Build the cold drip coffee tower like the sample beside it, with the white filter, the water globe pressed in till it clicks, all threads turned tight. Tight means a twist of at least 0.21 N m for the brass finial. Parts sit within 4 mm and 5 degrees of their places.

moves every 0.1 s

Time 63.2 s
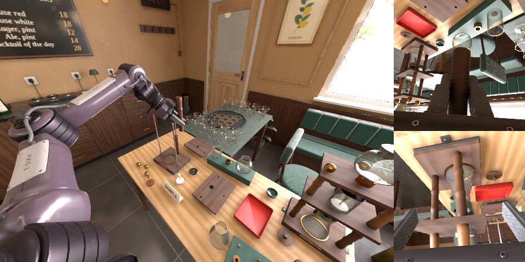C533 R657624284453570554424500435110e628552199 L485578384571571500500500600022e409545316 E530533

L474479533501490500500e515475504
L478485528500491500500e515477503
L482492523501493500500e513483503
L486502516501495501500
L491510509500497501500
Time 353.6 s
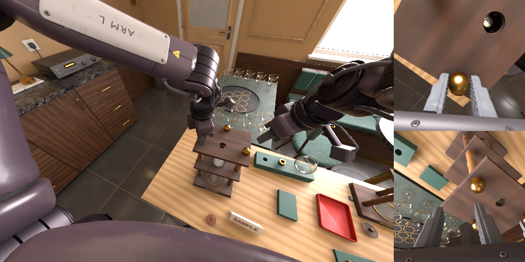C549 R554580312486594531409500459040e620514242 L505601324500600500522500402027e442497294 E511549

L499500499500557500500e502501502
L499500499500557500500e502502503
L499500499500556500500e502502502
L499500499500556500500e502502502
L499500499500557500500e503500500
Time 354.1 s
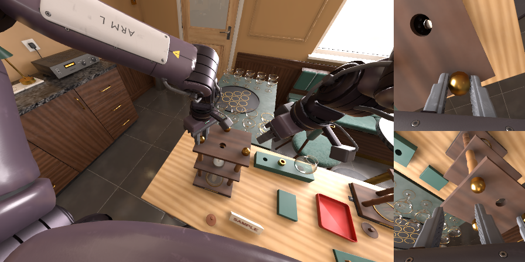C549 R554580312486594531409500459040e620514242 L505601325500600500424500435027e442497294 E511549

L499500499500557500500
L499500499500544500500
L499500499500521500500
hold
hold
L499500498500500500511
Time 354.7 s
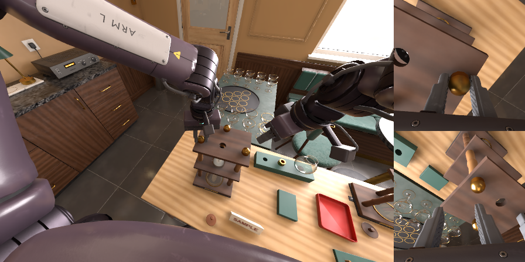C549 R554580312486594531409500459040e620514242 L505601324500600500400500492027e443495292 E511549

hold
hold
hold
hold
hold
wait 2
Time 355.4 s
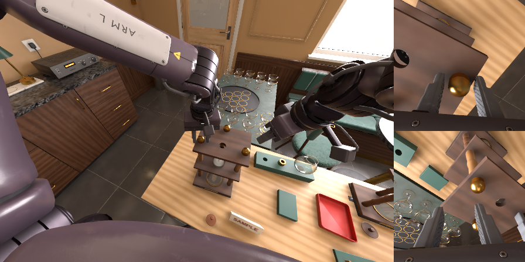C549 R554580312486594531409500459040e620514242 L505601324500600500400500493038e443495292 E511549

L499499500500495500500
L499499500500475500500
L499500500500455500500
L499500500500445500500
L499499499500443500500
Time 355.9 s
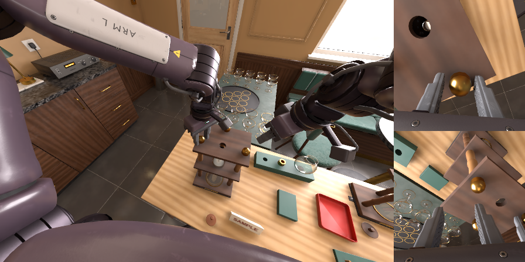C549 R554580312486594531409500459040e620514242 L506601325500600500421500438038e441498296 E511549

L498499498501444500500e495510510
L499500498501444500500
L499500498500443500500
L499499500500443500500
L499499500500444500500e498510508
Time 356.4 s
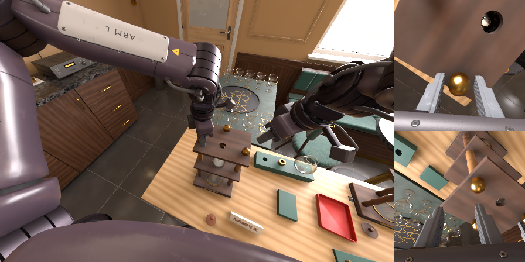C549 R554581312486594531409500459040e620514242 L505601325500600500529500404038e438505301 E511549

L499500499500444500500
L499500498500444500500
L499500498500443500500
L499499499501443500500e499509506
L499499499501444500500e501505503
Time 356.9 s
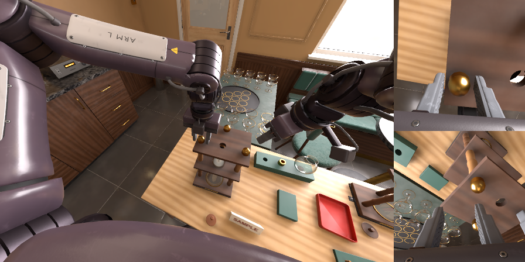C549 R554580312486594531409500459040e620514241 L505601324500600500596500471038e436511305 E511549

L499500499500444500500e502501501
L499500499500443500500
L499499499500443500500e502499500
L499499499500443500500e502499499
L499499499500444500500e502498499
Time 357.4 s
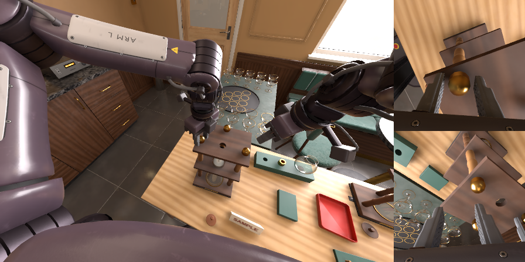C549 R554580312486594531409500459040e620513242 L505601324500600500562500579038e436511306 E511549

L499500499500444500500e502500500
L499499499500443500500e502501501
L499500499500443500500e501501501
L499500499500443500500e501502502
L499500499500447500462e502499499
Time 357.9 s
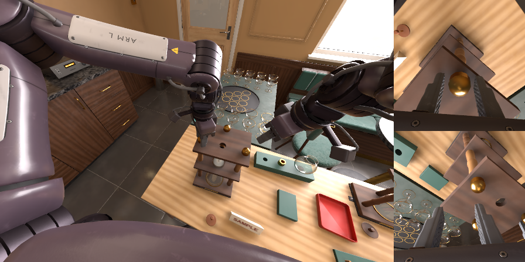C549 R554580312486594531409500459040e620513242 L506601324500600500459500591038e436511306 E511549

L499499499500468500500
L499499498500490500500
hold
hold
hold
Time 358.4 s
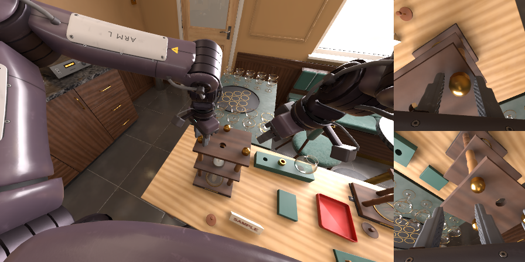C549 R554580312486594531409500459040e620513241 L505601324500600500443500582036e436510305 E511549

hold
hold
L499499499500504500500
L499499499500524500500
L499499499500545500500e504490494
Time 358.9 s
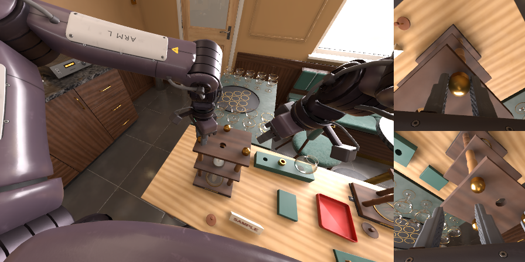C549 R554580312486594531409500459040e620513241 L505601324500600500466500594027e436510305 E511549

L499499499500555500500
L499499499500557500500e505488492
L499499499500557500500
L499499499500556500500e506489492
L499499499500556500500
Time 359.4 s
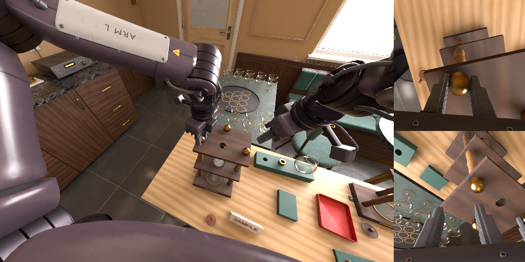C549 R554580312486594531409500459040e620514242 L505601324500600500567500574027e438503300 E511549

L499499499500557500500e507489490
L499499499500557500500
L499499499500557500500e508489490
L499499499500557500500
L499499499500556500500e505495496
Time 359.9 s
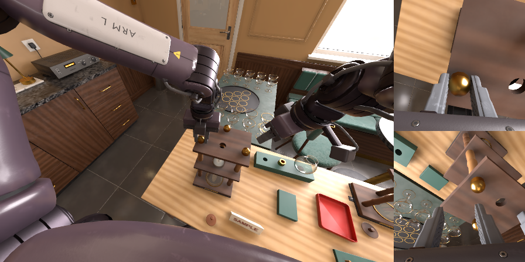C549 R554580312486594531409500459040e620514242 L505601324500600500599500484027e442497294 E511549

L499499499500556500500e502500500
L499499499500557500500e502501501
L499499499500557500500e501502502
L499499499500556500500
L499499499500556500500e502501501
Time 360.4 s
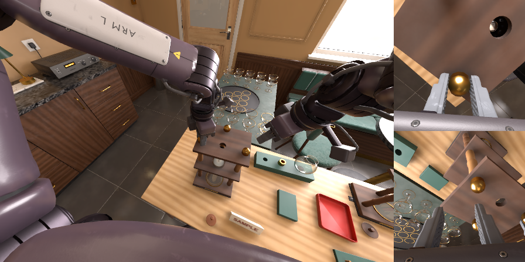C549 R554580312486594531409500459040e620514242 L505601324500600500522500402027e442496294 E511549

L499499499500557500500e501502502
L499499499500557500500e502501501
L499499499500557500500e501502502
L499499499500557500500
L499499499500556500500e502501501
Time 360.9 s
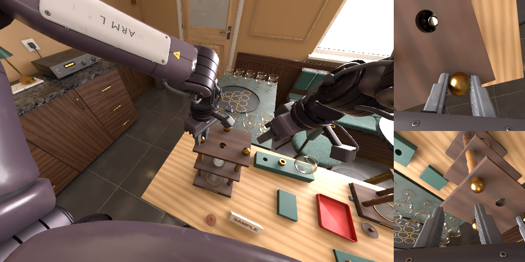C549 R554580312486594531409500459040e620513241 L505601324500600500431500428027e442496293 E511549

L499499499500556500500
L499499499500553500500
L499499499500533500500
hold
hold
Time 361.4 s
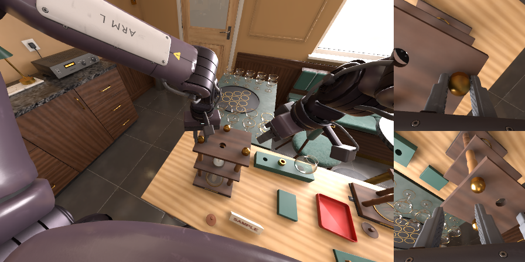C549 R554580312486594531409500459040e620513242 L505601324500600500400500492027e443495292 E511549

L499499499500500500500
L499499499500500500511
hold
hold
hold
L499500499500496500500
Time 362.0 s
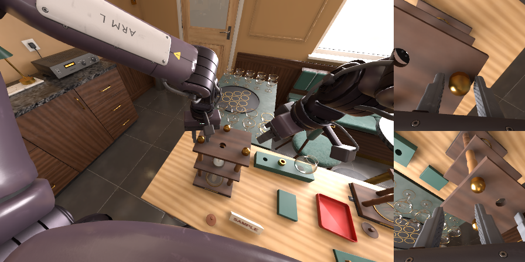C549 R554580312486594531409500459040e620513242 L505601325500600500400500491038e443495292 E511549

L499500499500476500500
L499500499500454500500
L498499499500445500500
L498499499500444500500
L499500499500444500500
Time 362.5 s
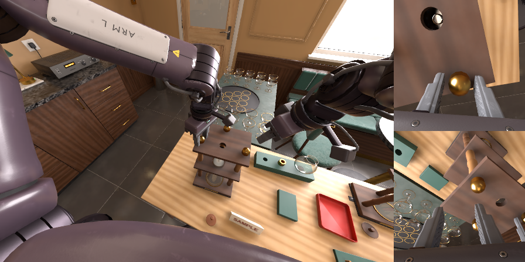C549 R554580312486594531409500459040e620513241 L505601325500600500445500416038e440500297 E511549

L499500498500443500500
L499499498500443500500e497510509
L499499499500444500500
L499500499500444500500
L499500499501444500500
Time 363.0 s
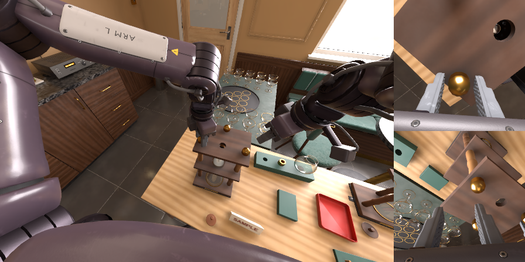C549 R554580312486594531409500459040e620514242 L505601324500600500549500413038e437506302 E511549

L499499499501444500500
L499499499500444500500e500509507
L499500499500443500500
L499500499500443500500e501504503
L499500499500444500500e502501500
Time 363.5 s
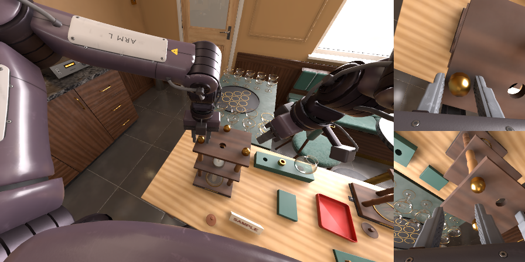C549 R554580312486594531409500459040e620513241 L505601324500600500600500503038e435511306 E511549

L499499499500444500500e502501501
R499499499 L499499498500443500500e502500500
L499499499500443500500
L499500499500444500500e502500500
L499500500500444500500
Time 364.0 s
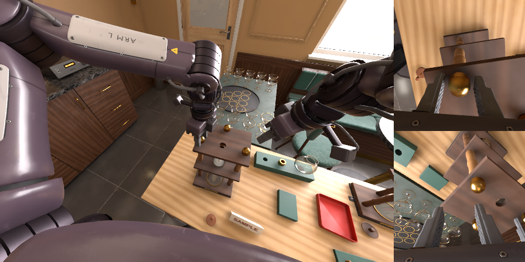C549 R554580312486594531409500459040e620514241 L505601324500600500544500590038e435511305 E511549

L499499499500443500500e502501501
L499499499500443500500e502498499
L499499499500444500500e502501501
L499500498500447500462e502499500
L499500499500467500500
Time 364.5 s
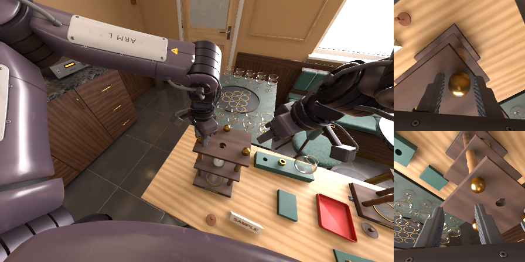C549 R554580312486594531409500459040e620514242 L505601324500600500446500584038e435511306 E511549

L499499499
L499499499500499500500
hold
hold
L499499499500504500500
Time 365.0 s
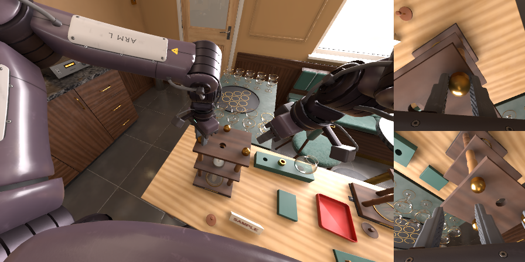C549 R554580312486594531409500459040e620514242 L505601324500600500444500583026e436511306 E511549

L499499499500523500500
L499499499500544500500e505490494
L499499499500553500500
L499499499500555500500
L499499499500555500500e506489491
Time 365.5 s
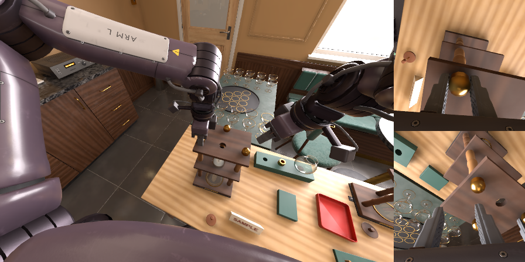C549 R554580312486594531409500459040e620514242 L505601324500600500527500596026e437507303 E511549

L499499499500555500500
L499499499500555500500
L499499499500555500500e507488491
L499499499500555500500
L499499499500555500500
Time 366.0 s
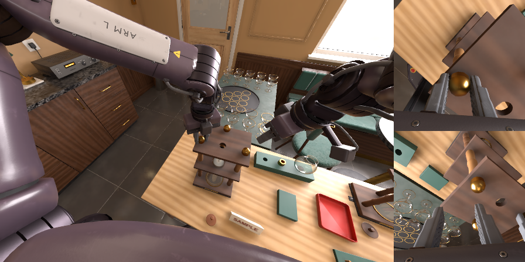C549 R554580312486594531409500459040e620514242 L505601324500600500597500523026e440500298 E511549

L499499499500556500500e509489489
L499499499500555500500e507493493
L499499499500555500500
L499499499500555500500e501501501
L499499499500555500500
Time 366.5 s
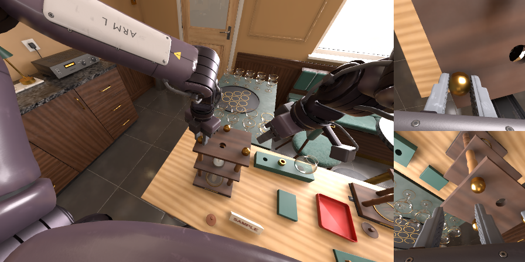C549 R554580312486594531409500459040e620513242 L505601324500600500568500426026e442497294 E511549

L499499499500555500500e501501502
L499499499500555500500
L499499499500555500500e501501501
L499499499500555500500e500503503
L499499499499554500500e501501501
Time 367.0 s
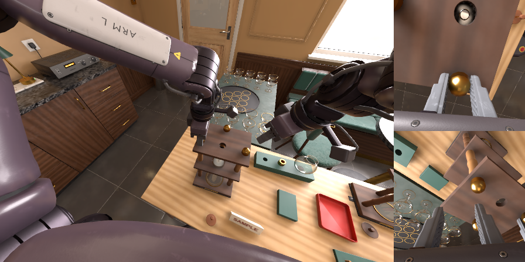C549 R554580312486594531409500459040e620514242 L505601324500600501479500402026e442497294 E511549

L499499499499553500500e502501501
L499499499499551500500
L499499499500546500500e505497497
L499499499500541500500
L499499499500534500500
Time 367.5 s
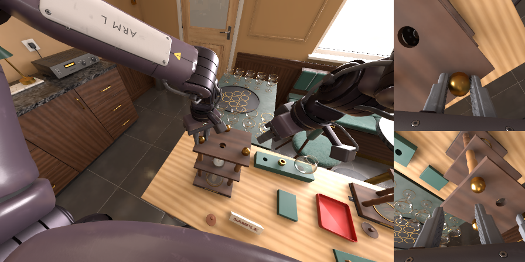C549 R554580312486594531409500459040e620513242 L505601325500600500408500461027e443495293 E511549

L499499499500527500500
L499499498500521500500
L499499499500515500500
L499500499500510500500
L499500499500507500500
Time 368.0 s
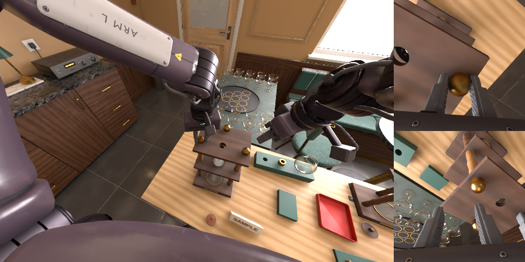C549 R554580312486594531409500459040e620514242 L505601325500600500401500490027e445494291 E511549

hold
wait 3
L499499499500501500513
hold
hold
hold
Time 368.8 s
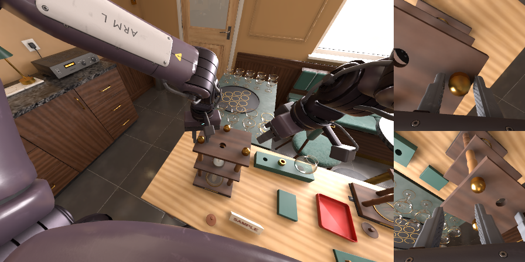C549 R554580312486594531409500459040e620513242 L505601324500600500400500492040e445494290 E511549

L499500499
hold
R501501500500501500500 L499496499
R504505501500503501500 L499490499
R509512502501506501500 L498485499500499500500
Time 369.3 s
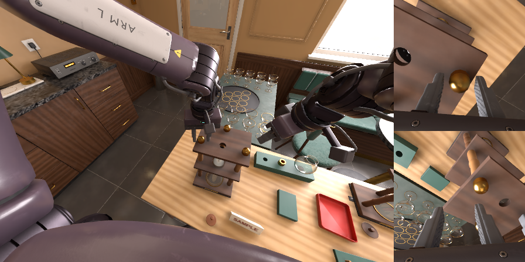C549 R556582313486594532408499462040e620514241 L505599324500600500400500492040e445493289 E511549

R516519504501509500500 L498481499500498500500
R522526507501512500514 L498481501501493500500
R528532509501515500500e507514501 L497487503503485500500
R531536510501516500500e507515501 L494492506505474501500e497503504
R532537511502517500500e509521503 L491494507506464503500e499506509
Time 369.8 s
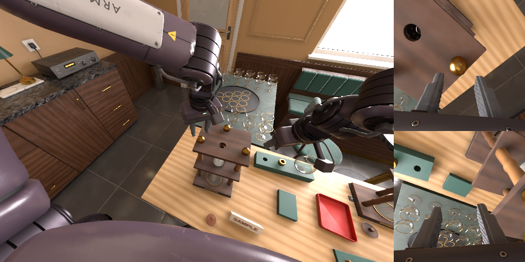C549 R569597318494593535401499484045e625522242 L504591326499600504405500468040e442491287 E511549

R532537511502518500500e510527505 L489495508507457504500
R533537510502518499500e509529505 L488497507507452505500
R533537509502518499500e506525505 L487498506506449507500
R533537509502518500500e505523504 L485499504505448508500
R532537510502517500500e504523505 L485500503503449509500
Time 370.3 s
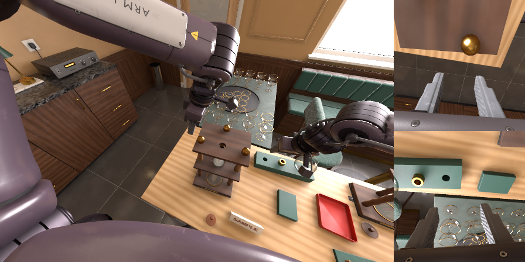C549 R589621325508592538402499522054e629537243 L497590330478598505478500402040e447494291 E511549

R532537510501517499500e502522508 L485500502501449509500e527509509
R531537510501517499500 L486501501499448509500e527508506
R531537510502517499500e499516511 L487501500498449509500e527508504
R530537510502516499500e498519512 L488500499496449508500e523509505
R528537509501515499500 L490500499494449507500e514511508
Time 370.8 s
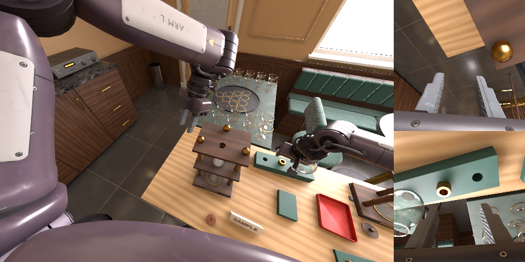C549 R606641330520591535413500549054e629547248 L491590331471593476563500422040e459498294 E511549

R525534509501513499500 L490500500493449506500e503512512
R521530509501510499500e495516513 L490501502492449505500e488514516
R516526507501507500500e496518510 L490502503492449503500e468516520
R511522506501505500500 L490502504491449501500e447521521
R507516505 L490502505490450499500e432526516
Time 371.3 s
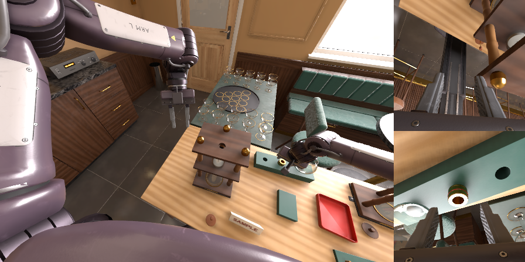C549 R617659335527591532424500565054e626555254 L486591333511584446598500519040e444506303 E511549

R503511503 L491502507491452497500e422535509
R502506501 L492502508492455496500e420545501
L492501509493458495500e427548491
R500500499500501500500 L493500510495462495500e438544482
L494499509496468495500e454535479
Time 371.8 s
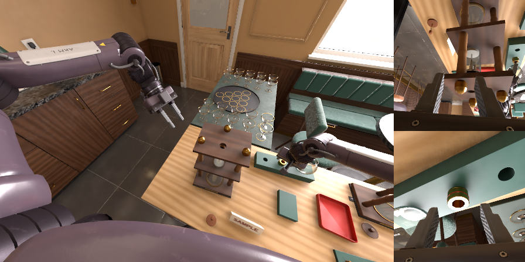C549 R619662336527591532424500565054e627557256 L483592339556574464554500584040e403529299 E511549

L496499506497476496500
L498500504499484497500
L499500503500491498500
L499500501500496499500
hold
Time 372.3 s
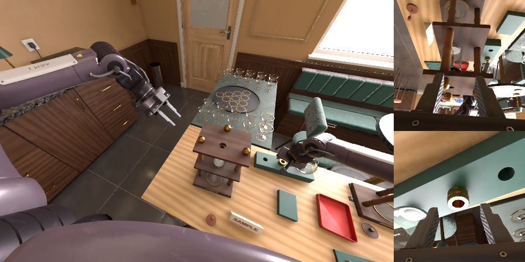C549 R619662336527591532424500565054e626557256 L481593341566571476535500594040e392537292 E511549

hold
L500499498
hold
hold
L501500498
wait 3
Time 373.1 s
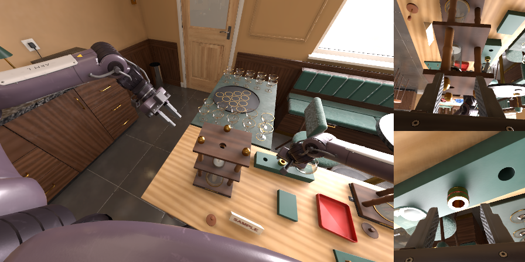C549 R619662336527591532424500565054e626557256 L482593341566571476535500594040e392537292 E511549

R501504500
R503509501
R506516504
R507519506
R505518505
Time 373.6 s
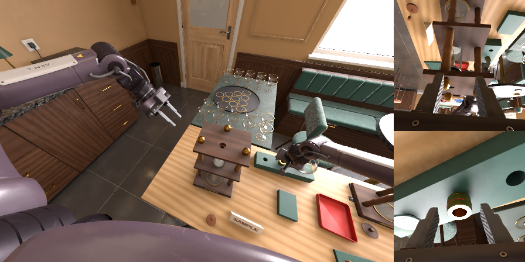C549 R622669339527591532424500565054e625560259 L482593341566571476535500594040e392537292 E511549

R504514504
R503510503
R502506502
R501502501
hold
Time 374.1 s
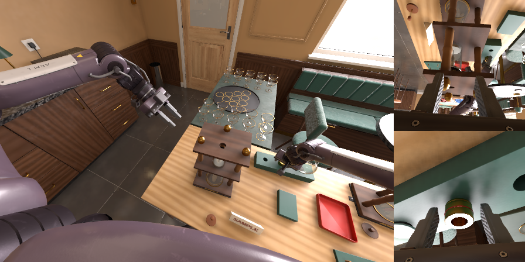C549 R623674340527591532424500565054e623563261 L482593341566571476535500594040e392537292 E511549

hold
R499500498500499500460
R500500498500499500460
R500499499500500500460
hold
hold
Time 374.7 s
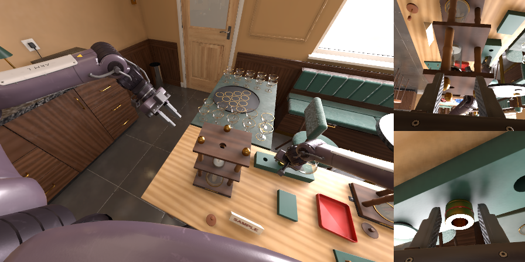C549 R623674340527591532424500565040e623563261 L482593341566571476535500594040e392537292 E511549

R500499499500500500460
hold
hold
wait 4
R500493499
R500487499
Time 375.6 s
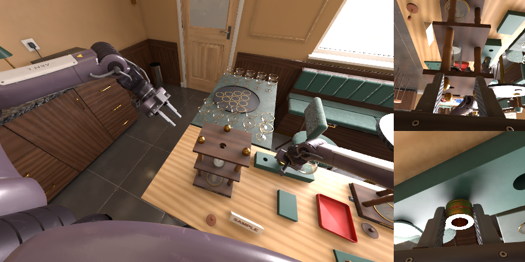C549 R623672340527591532424500565035e623563261 L482593341566571476535500594040e392537292 E511549

R499482499
R499479499e502491498
R497475499501499499500e503487497
R492470499501497500500
R484465496500493500500
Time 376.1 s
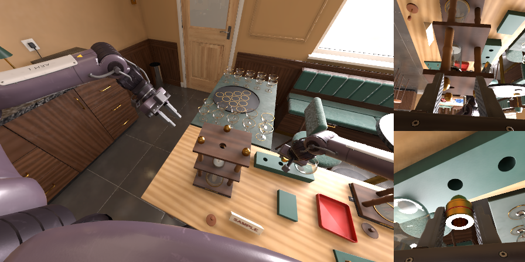C549 R622661340526591533422499563035e626557257 L482593341566571476535500594040e392537292 E511549

R476460495500490500500
R470457494500487500500
R466456492500484500500
R465456491500483500500e503484491 L499499499
R466456491499482500500
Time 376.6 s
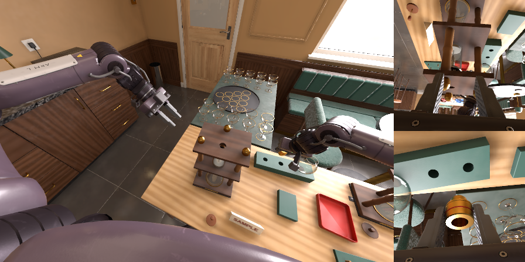C549 R603635336515590540407500537035e629549248 L482592341566571476535500594040e392537292 E511549

R466456491500481500500
R466457490500481500500
R465457490500481500500
R464457490500481500500
R463457490500481500500e497484502
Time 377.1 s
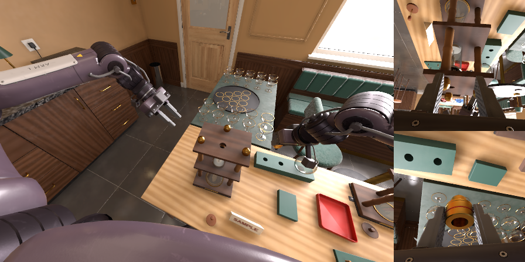C549 R584612331500590543400500502035e630543244 L482592341566571476535500594040e392537292 E511549

R462458490500481500500e495483506
R461459489500480500500e493482508
R460460489500480500500
R457463490500480500500
R454468490499479500500
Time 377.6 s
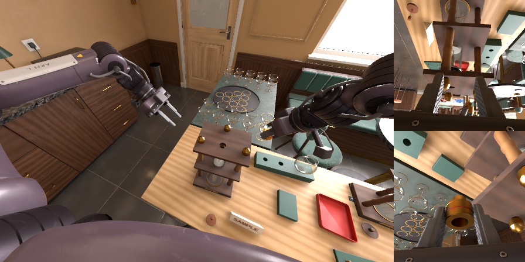C549 R562591325485591540407501464035e627533247 L482592341566571476535500594040e392537292 E511549

R450475491500478500500
R447481492500478501500
R447488492500480501500e482484525
R451494493500482500500e481486525
R458500494500484500500e483492523
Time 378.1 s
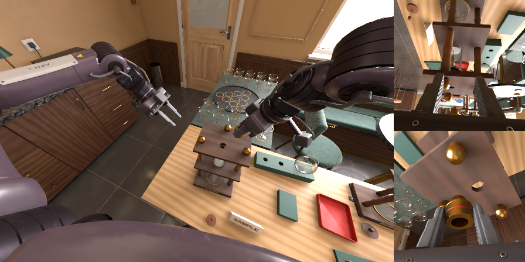C549 R534584321472591531427501432035e619524259 L482592341566571476535500594040e392537292 E511549

R467506494500488501500e486498520
R479513496500492501500e492503515
R488517497500495501500
R495516497
R500512498
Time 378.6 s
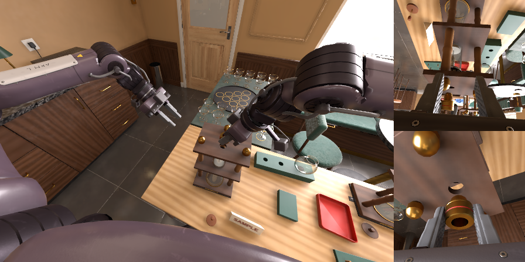C549 R525592320468591527435500424035e614526267 L482593341566571476535500594040e392537292 E511549

R501505498501500500500
hold
hold
R501499499
hold
hold
